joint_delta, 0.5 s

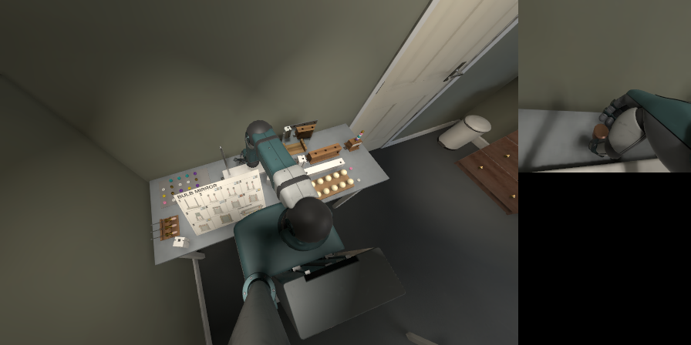R joints -4 90 79 -33 39, 649 74 19, 19 39 -90, 90 -44 0, 37, tips 15 21 124, 21 73 125, 5 72 125. Torso joints 875. Base. Head -18 62. Camera 1 153 1028, 45 -14 -88, -31 -95 0

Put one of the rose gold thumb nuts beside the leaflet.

R499503498501501489t500506500i500493500m500495501 B500500500
